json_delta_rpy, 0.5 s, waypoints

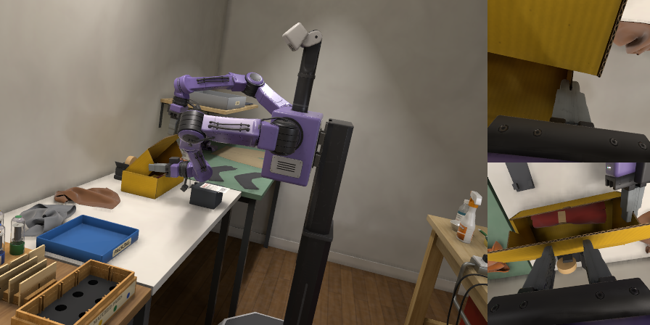R 582 -95 265, 11 0 -99, -1 100 0, 43. L 594 55 129, 99 8 -13, -9 99 -5, 2. Base. Camera -62 1491 554, 19 -96 -22, -96 -22 17

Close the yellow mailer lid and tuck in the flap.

{"right": {"position": {"x": -13.8, "y": 0.2, "z": -16.8}, "rotation": {"roll": -0.1, "pitch": -2.1, "yaw": 0.0}}, "left": {"position": {"x": 0.7, "y": 0.1, "z": 0.2}, "rotation": {"roll": 0.0, "pitch": 0.3, "yaw": 0.2}, "grip": 0.03}}
